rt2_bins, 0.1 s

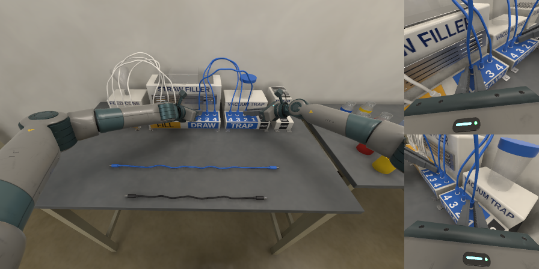R 839 -221 74, 61 61 -50, 71 -71 1, 12. L 836 33 75, 74 -46 -50, -53 -85 0, 12. Base. Camera 134 1 571, 73 1 -68, 2 -100 0

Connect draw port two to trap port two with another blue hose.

0 128 128 122 126 130 128 255 128 128 123 129 130 128 255 128 128 128
